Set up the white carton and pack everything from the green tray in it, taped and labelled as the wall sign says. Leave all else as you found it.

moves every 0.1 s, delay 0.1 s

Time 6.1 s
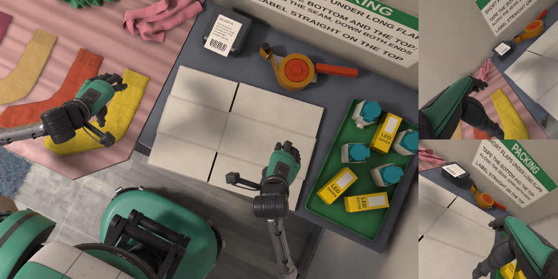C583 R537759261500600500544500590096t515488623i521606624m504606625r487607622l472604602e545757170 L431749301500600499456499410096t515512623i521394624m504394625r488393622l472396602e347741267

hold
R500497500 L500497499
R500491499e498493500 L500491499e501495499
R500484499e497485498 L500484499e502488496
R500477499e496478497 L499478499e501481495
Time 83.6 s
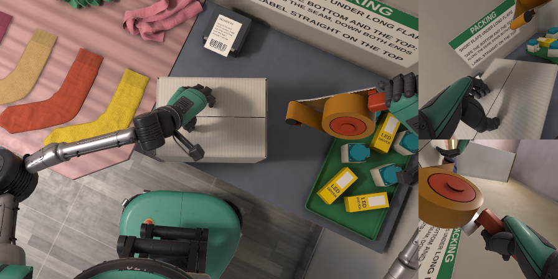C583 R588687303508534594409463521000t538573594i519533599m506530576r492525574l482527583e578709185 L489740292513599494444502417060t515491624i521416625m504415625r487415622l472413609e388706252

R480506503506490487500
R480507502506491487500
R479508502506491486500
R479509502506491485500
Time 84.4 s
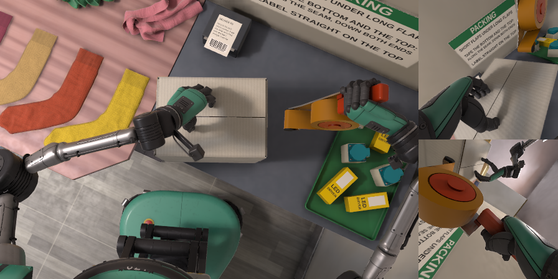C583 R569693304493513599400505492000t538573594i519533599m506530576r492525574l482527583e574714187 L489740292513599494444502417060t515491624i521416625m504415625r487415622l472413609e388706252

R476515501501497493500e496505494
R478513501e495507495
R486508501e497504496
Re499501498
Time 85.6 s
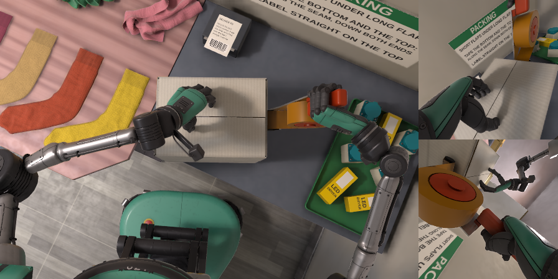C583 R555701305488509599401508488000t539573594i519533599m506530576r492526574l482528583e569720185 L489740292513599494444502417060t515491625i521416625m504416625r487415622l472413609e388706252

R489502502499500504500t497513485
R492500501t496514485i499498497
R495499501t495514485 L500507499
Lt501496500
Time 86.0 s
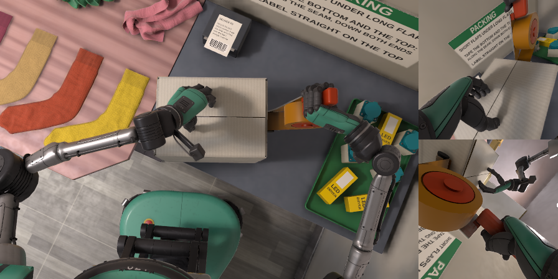C583 R552701305488509599401507487000t538573594i519532598m506530576r492526574l482529584e569721185 L489740292513599494444502417060t515491625i521416625m504416625r487415622l472413609e388705252

Ri500499498
Rt497514484 Lt501496499
R495498502
R493496503 Lm500499501
R492490503499501504500
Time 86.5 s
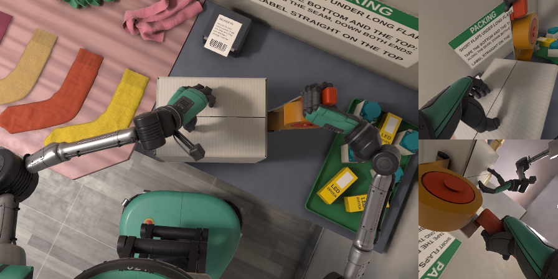C583 R552701305488509599401508487000t538573595i519532597m506530576r492526574l482529584e569720186 L489740292513599494444502417061t515492624i521416625m504416625r487415622l472413609e388706252

R493483502499501503500e505495501
R494480501i500499498e506493501
R494480500499501504500t497514484e505494502 Lt502495500
R495479500499501503500i499499497e505494503
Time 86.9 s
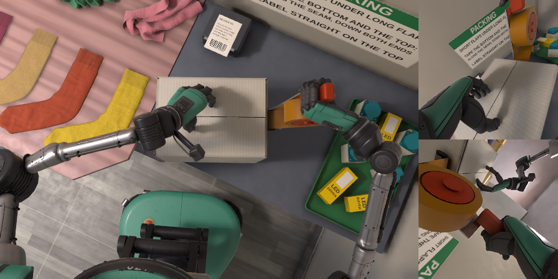C583 R550695306488509599401510487000t538573595i519532596m506530576r492526574l482529585e572717187 L489740292513599494444502417061t515492624i521416625m504416625r487415622l472413609e388706252

R497478501499501503500e505493504 Lt502495501
R499477501499501503500e506492504 Lm501498501
R500477500499501502500t498514484i500499498e507491503
R495481500499501500500e507491502
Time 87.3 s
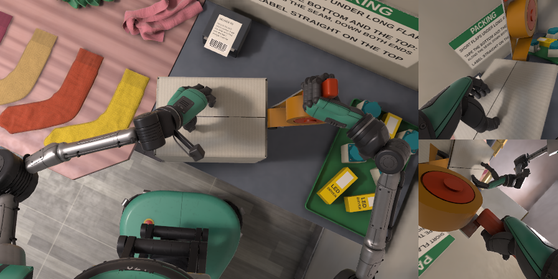C583 R550686306488510599402512487000t538573594i519533595m506530576r492526574l482529584e575712189 L489740292513599494444502417059t515490624i521416625m504416625r487415622l472413609e388706252

R490486500499501497500t496513485e506491501 Lm500498501
R484494500499500496500t495514485i499498497e506491500 Lt500498500
R481499501500500495500t494514485e505492499
R481502501499500494500 Lt500498500
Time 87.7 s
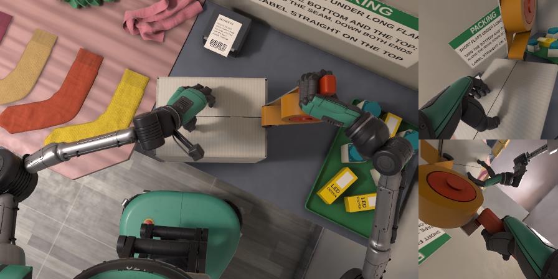C583 R544682305489510599402517488000t538574594i519533594m506530576r492526574l482528583e577709189 L489740292513599494444502417059t516489625i521416625m504416626r487415622l472413609e388706252

R484502501499500495500 Lt500499500
R486504500499500496500 Lm500498500
R487505500499500496500
R487504501499500496500
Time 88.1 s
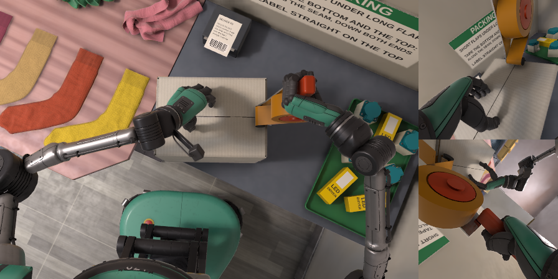C583 R537683305491511599404524488000t537574595i519533594m506530576r492526574l482528583e579707189 L489740292513599494444502417059t516489624i521416625m504416625r487415622l472413609e388705252

R485503501499499496500
R484503502499499496500 Lt499500500
R482503502499500496500
R481504502499500497500 Lt499501500
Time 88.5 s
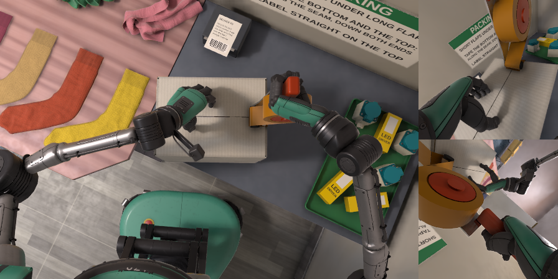C583 R531683305491512599405529488000t537574595i519533594m506530576r492525574l482528583e580704191 L489740292513599494444502417059t515489624i521416625m504415625r487415622l472413609e388705252

R481504502500500497500 L500505500
R482503502500500497500 L500499499t499501500
R483503501500500497500 L500492500t499502500
R488504501 L501491500t500502500
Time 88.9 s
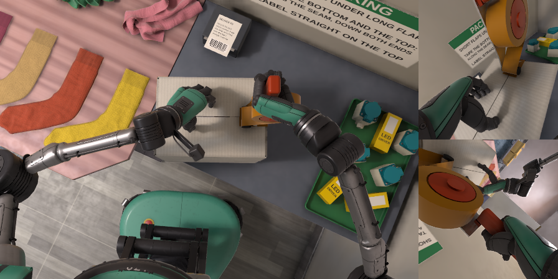C583 R523683305492513599406532488000t537574595i519533594m506530576r492525574l482528583e580702194 L489739291513599493444502417060t515490624i521416625m504414625r487415622l472413609e388705252

Lm500501500
Lm500502500
hold
L500500500501500500500t500497500i500503500m500503500r500503500l500502500
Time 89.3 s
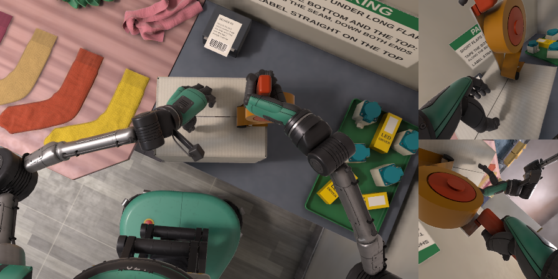C583 R521683305492513599406533488000t537574595i519533594m506530576r492525574l482528583e580702195 L489737291513599494444502417061t515491624i521416625m504415626r487415622l472413609e388705252

R498504501500500499500 L497500493506497498500t500491500i500509500m500508500r500508500l500508500
R495504501500500498500 L495500485511494497500t500488500i500512500m500512500r500512500l500511500
R494504501 L494500481514493496500t500489500i500512500m500512500r500512500l500511500
R494504500 L494500480514492496500t500490500i500512500m500513500r500512500l500511500
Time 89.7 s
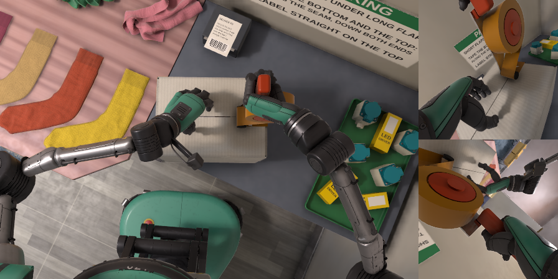C583 R520683305492513599407534488000t537574595i519533594m506530576r492525574l482528583e580702196 L488737288516599505449513415042t515482624i521426625m504425626r487425622l473423609e385708249

R495504501500500499500 L494500480514492496500t500490500i500512500m500513500r500512500l500511500
R495504501500500498500 L495501481514493496500t500490500i500505500m500506500r500505500l500510500
R495504501 L495501482514493496500t500496500i500505500m500505500r500505500l500506500
R495504501 L495501482513493496500t500496500
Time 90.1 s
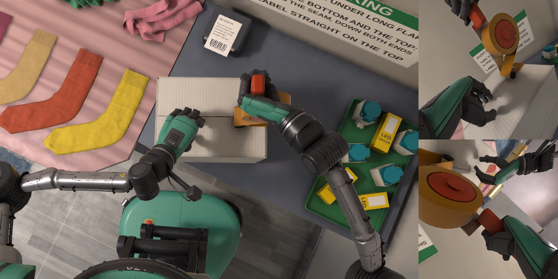C583 R518683305492513599407536488000t537574595i519533594m506530576r492525574l482528583e580702197 L486737280520594528459533415018t515470624i521437625m504437626r487436622l473436610e382714243

R494504501500500499500 L496504483510495498500t500499499m500502499e500510492
R495504501500500498500 L498509486506497499500t501492498i500504499m500503499e500507495
R495504501 L499510493t500499500i500501500m500501500
R495504501 L500510498t501496499i500503499m500501499
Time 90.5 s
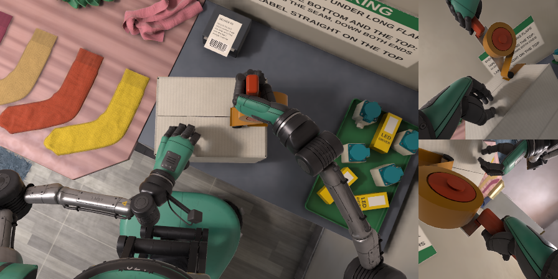C583 R516683305492514599408537488000t537574595i519533594m506530576r492525574l482528583e580702199 L484739273520589541466545418009t515464623i521441625m504440625r487439622l473437610e382718240

R495504501501500499500 L500508501t501496499i499504499m500502499
R495504502501500498500 Lt500506502i500498500m500499500
R495504502 L501505502t500510504i500497501
R495504502500500499500 Lt500513505
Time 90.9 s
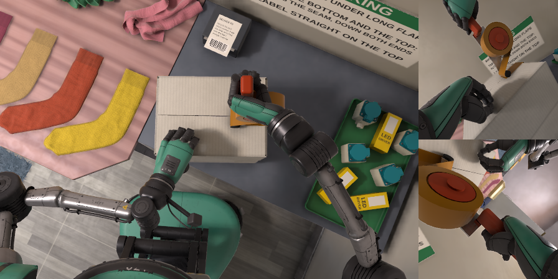C583 R513683305492513599409539488000t537574595i519533594m506530576r492525574l482528583e579702200 L484740272521589541466546418002t515458621i521442625m504441625r487439622l473437610e381718240

R495504502500500499500 Lt500514504
R495504502 Lt501516504
R494504502500500498500 Lt501517504
R492505502 Lt501518504
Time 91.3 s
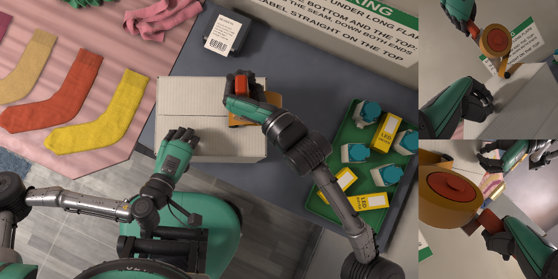C583 R512683305493513599409540488000t537574595i519533594m506530576r492525574l482528583e579702202 L484740273521589541466546418005t515459622i521440626m504440625r487439622l473437610e381718240

R487505502500500497500 Lt501519504
R483505502500500496500 Lt501520504
R481506502500500496500 Lt501521504
R482506502500500496500 Lt501522504
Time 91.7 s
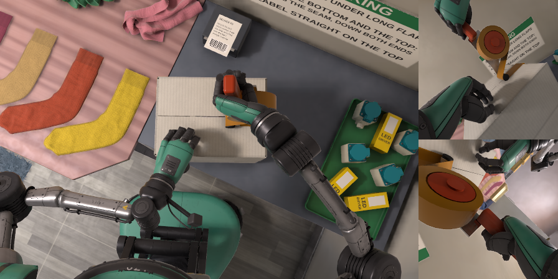C583 R506683305493514599411545488000t537574595i519533593m506530576r492525574l482528583e576703208 L484740273521589541466546418007t515461623i521440626m504440625r487439622l473437610e381718240

R482506502500500496500 L501508502499500501500t501523504
R482506503500500496500
R481507503500500496500 Lt501523504
R481507503500500497500 Lt501524503
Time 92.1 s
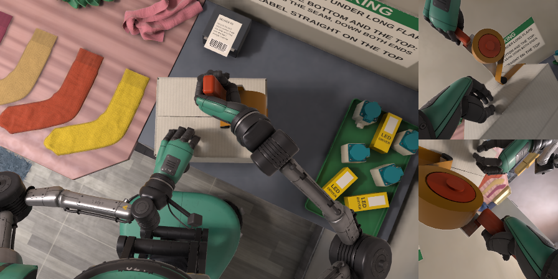C583 R498683305494514599415551488000t537574595i519533593m506530576r492526574l482528583e572704215 L484739273521588542466547418009t515463624i521440626m504440625r487439622l473437610e382718240

R482506502500500497500 L500510501
R482506502500500497500 Lt500524503
R482506503500500497500 Lt500524503
R481507503500500497500
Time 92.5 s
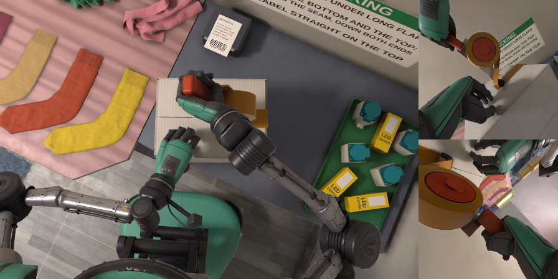C583 R490684305495515599419557487000t537574595i519533593m506530576r492526574l482528584e567704222 L484739273521588542466547418010t516465624i521440626m504440625r487439622l473437610e382718240

R478507503500500497500 Lt500524503
R476508502500500497500t496514484 Lt500524503
R474509502500500497500i499498497 Lt500525502
R474509503500500497500t497514484 Lt499525502
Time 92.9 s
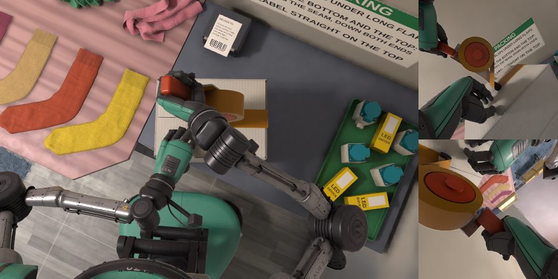C583 R481685305496515599424563487000t537573595i519533593m506530576r492526574l482528584e560704230 L484739273521588542466547418011t516466624i521440626m504440625r487439622l473437610e382718240

R475509503500500497500i499499497
R475509502501500497500i499499497
R474510502501500498500
R474510503500500498500
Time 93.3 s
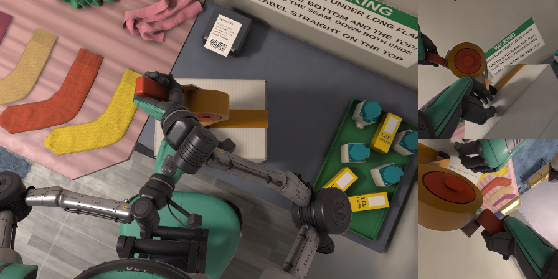C583 R470687306498515599430570487000t537573595i518533591m506530576r491526574l482529584e551703237 L484739273521588542466547418012t516466624i521440626m504440625r487439622l473437610e382718240

R474509503500500498500e478505510 Lt499523503
R474509503500500499500 Lt498523503
R475509502500500499500
R475509502500500498500
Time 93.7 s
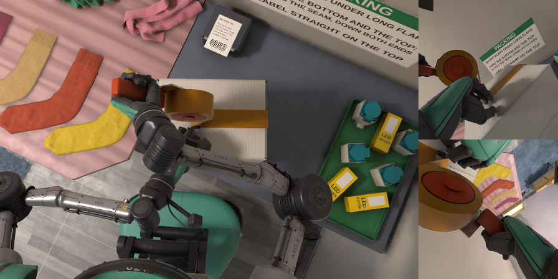C583 R460689306499516599435575487000t537573595i518533591m506530576r491526574l482529584e541702243 L484739272521588542466547418012t516467624i521440626m504440625r487439622l473437610e382718240

R474509502501500498500 Lt498522502
R474509503501500499500
R474508502500500499500
R475508502500500499500
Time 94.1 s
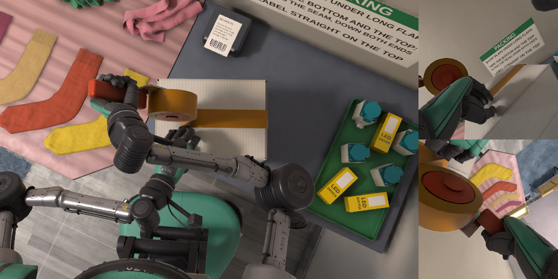C583 R449691306500516599442580487000t537573595i518533591m506530576r491526574l482529584e531700247 L485739272521588541466546418012t516466624i521440626m504440625r487439622l473437610e382718240

R475508502500500499500
R475508502500500498500 Lt498521503
R474508502500500498500
R474508502501500498500
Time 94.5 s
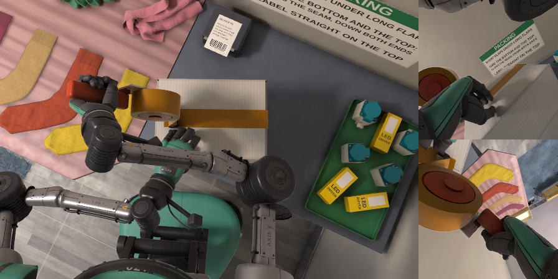C583 R439694306501516599448584487000t537573595i518533591m506530576r491526574l482529584e521697250 L485739272521589541466546418012t516466624i521440626m504440625r487439622l473437610e382718240

R474507502500500498500
R475507502500500498500
R476507502500500499500e480493502 Lt498521503
R477506502500500499500e483487503
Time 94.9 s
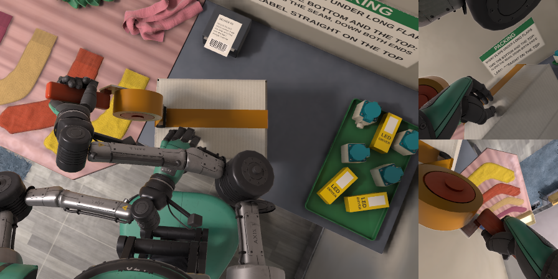C583 R428696306503516599454588487000t537573595i518533591m506530576r491526574l482529584e510693252 L484739272521589541466546418012t516466624i521440626m504440625r487439622l473437610e382718240

R478505502500500500500e486484503 Lt497521503
R481505502500500499500e488482503 Lt497521503
R489510501500499498500e493484503
R497514501500499497500e500488503
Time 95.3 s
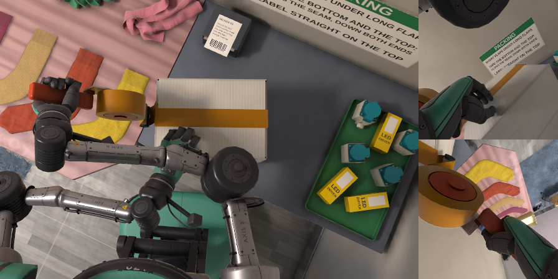C583 R419699307503515599456589488000t538574595i518534592m506530576r492525574l482528583e505686253 L484739273521589541466546418011t515465624i521440626m504440625r487439622l473437610e382718240

R506513501499500496500e505490503
R512509501e509493503
R515503501499500497500e513490503
R515501501e515487503
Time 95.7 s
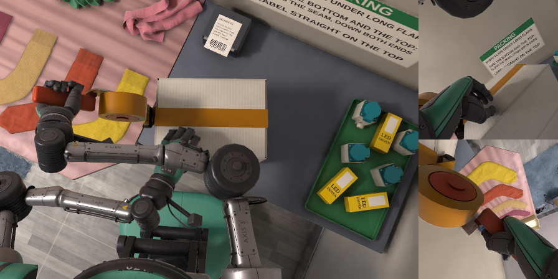C583 R422704307504515599459590488000t538574595i519534592m506530576r492525574l482528583e509683254 L485739273521589541466546418010t515465624i521440626m504440625r487439622l473437610e382718240

R512503500e511486503
R510508501e507490502
R508511501e505499500
R506512502l502499497e500501500 Lt497523502
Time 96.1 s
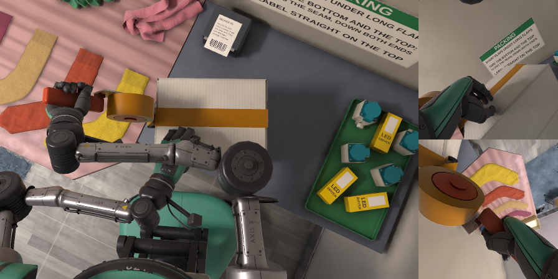C583 R425706307504515599458590488000t538575594i519534592m506530576r492525574l482527583e514680255 L484739273521588541466546418010t516465624i521440626m504440625r487439622l473437610e382718240

R504509501e498501500
R504503501499499495500
R503500501
hold
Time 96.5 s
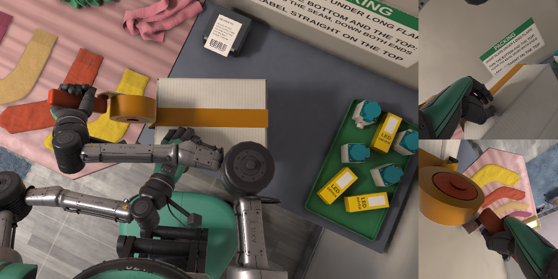C583 R426709306503515599457590488000t538575594i519534592m506530576r492524574l482527581e514681255 L484739273521589541466546418011t516465623i521440626m504440625r487439622l473437610e382718240

R501500502 Lt496522503
R487499502
R473496502 L500508501
R468489500e463488497 L499500501
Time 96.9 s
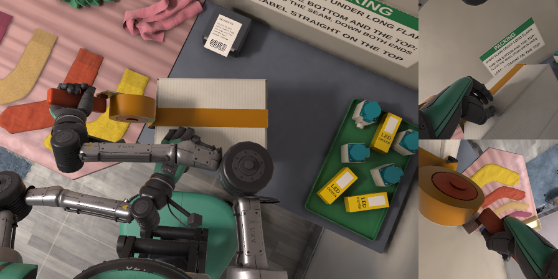C583 R422708307504515599458590488000t538575595i519534592m506530576r492525574l482527582e508680254 L485739273521589541466546418011t514466623i521440626m504440625r487439622l473437610e382718240

R473481500e472483497 L499491501
R489473501499500501500e488482500 L499491501
R504469502499500504500 Lt498510501
R513466502499499505500 Lt500501500
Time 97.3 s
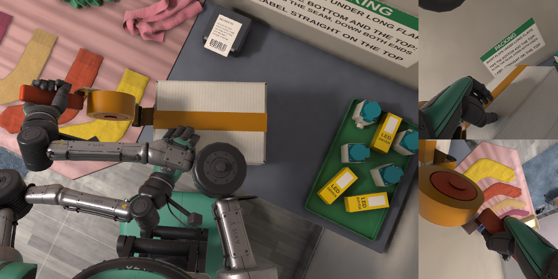C583 R414700308504515599458590488000t538575595i519534592m506530576r492525574l482527582e503674254 L484736273520589541466545418029t513484626i521440626m504440625r487439622l473437610e382717241

R515466502499499505500 Lt500496500
R514466502499500505500 Lt501492500
R514468502500501505500 Lt502488499
R525474501500500506500 Lt502487498
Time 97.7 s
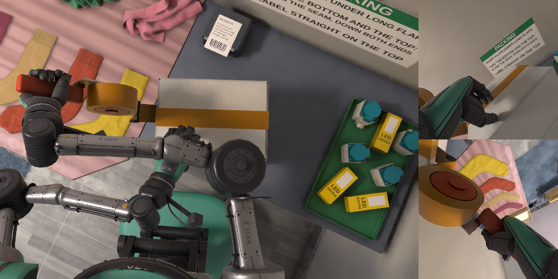C583 R420686309501516599449585487000t538575595i519534592m506530576r492525574l482527582e510671255 L485736273520589541466545418024t513479626i521440626m504440625r487439622l473437610e382717241

R539481502500500507500 Lt502490498
R551488502499500507500
R556492502499500507500
R557493502499501508500
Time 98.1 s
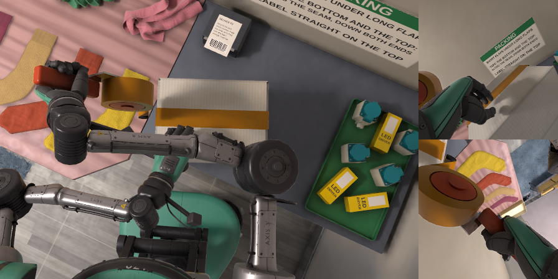C583 R436679309499515599440579487000t538575595i519534592m506530576r492525574l482527582e531674254 L484736273520589541466545418013t515467624i521440626m504440625r487439622l473437610e382717241

R556494501499501508500
R555494501500500507500
R555493501500500507500
R556493502499501508500
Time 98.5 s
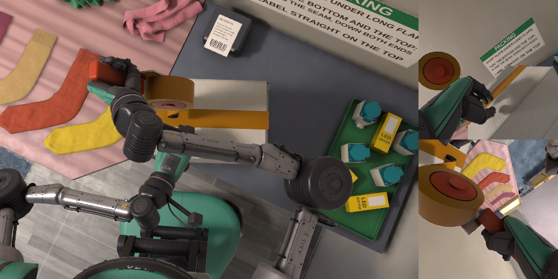C583 R460676310497515599430571488000t538574595i519534592m506530576r492525574l482527582e554679244 L484736273520589541466545418013t515467624i521440626m504440625r487439622l473437610e382717241

R556493502499501508500
R550493502501503508500
R543494502503505509500
R530495502505508511500
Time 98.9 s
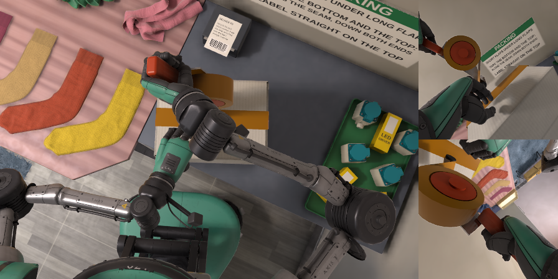C583 R483673311498513599421560490000t538574595i519534592m506530576r492525574l482527582e570682230 L485736273520589541466545418013t515467624i521440626m504440625r487439622l473437610e382717241

R519496502507511512500
R513498502507513512500
R514498502507513512500
R515498502507513512500
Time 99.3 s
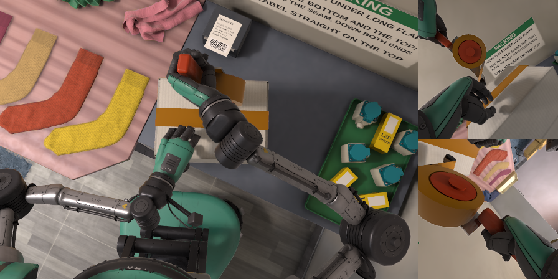C583 R492672312512504599411545509000t538574595i519534592m506530576r492525574l482527582e574687223 L484736273520589541466545418013t515467624i521440626m504440625r487439622l473437610e382717241

R517499501508512512500
R517500501508512512500
R517500501507512513500
R517500501507512513500
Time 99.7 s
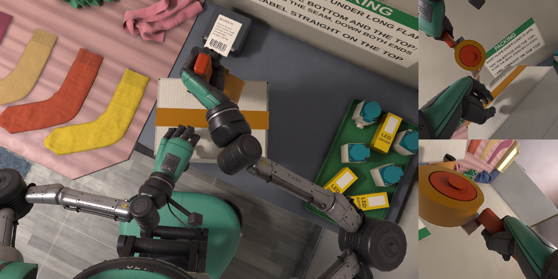C583 R500672313530497595408525530000t538574595i519534592m506530576r492525574l482527582e574694219 L485736273520589541466545418013t515467624i521440626m504440625r487439622l473437610e382717241

R518501500507512513500e498515492
R518502500507512513500e498516492
R519502500508512513500e497517492
R520504499508512514500
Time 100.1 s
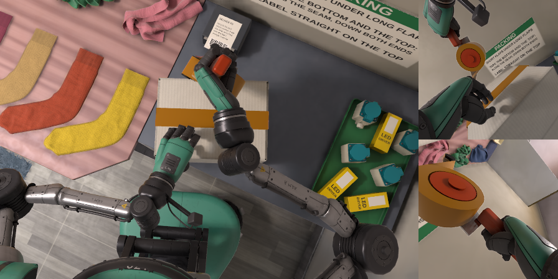C583 R509673313547495588412503547000t538574595i519534592m506530576r492525574l482527582e573701216 L484736273520589541466545418013t515467624i521440626m504440625r487439622l473437610e382717241

R520504499507512514500
R520505499507511514500
R520505498507511514500
R521506497507511515500
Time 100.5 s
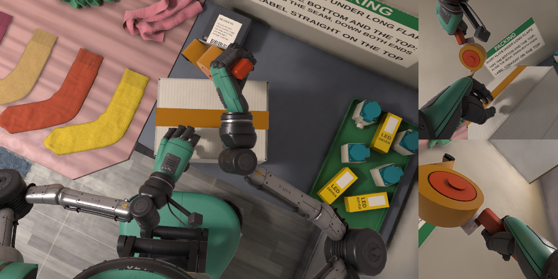C583 R518675313561497579422480560000t538574595i518534592m506530576r492525574l482527582e571708212 L484736273520589541466545418013t515467624i521440626m504440625r487439622l473437610e382717241

R521507497507511515500
R521508496507511515500
R521509495507511515500
R521510495507511515500
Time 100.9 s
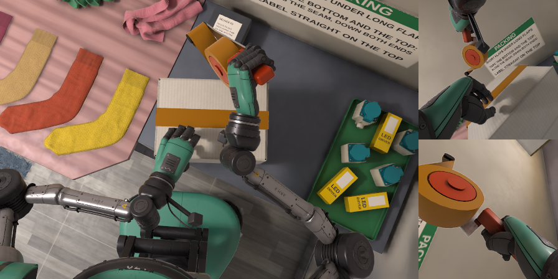C583 R527678312572503570437461567000t538574595i518534592m506530576r492525574l482527582e568714210 L484736273520589541466545418013t515467624i521440626m504440625r487439622l473437610e382717241

R522510494507511515500
R521512493507511516500
R521513492507511516500
R521514491507511516500e492511494
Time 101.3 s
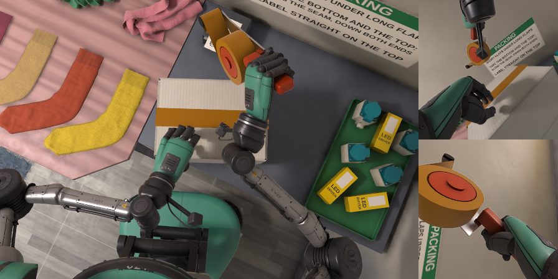C583 R538684309581515557461440570000t538574595i518534592m506530576r492525574l482527582e563721205 L484736273520589541466545418013t515467624i521440626m504440625r487439622l473437610e382717241

R521514491506511516500
R521516490506511516500
R520517488506510517500
R519519487507510517500
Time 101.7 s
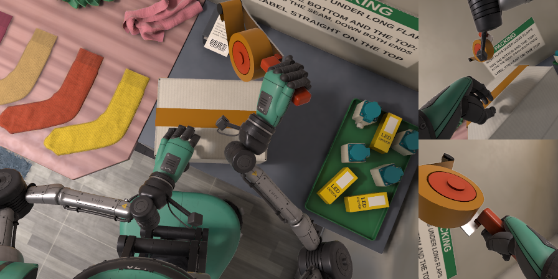C583 R547692304584529546487428569000t538574595i518534592m506530576r492525574l482527582e560725202 L484736273520589541466545418013t515467624i521440626m504440625r487439622l473437610e382717241

R519520485507510516500
R519521484506511517500
R518522483506511517500
R516524482506510517500t497514484e492508486
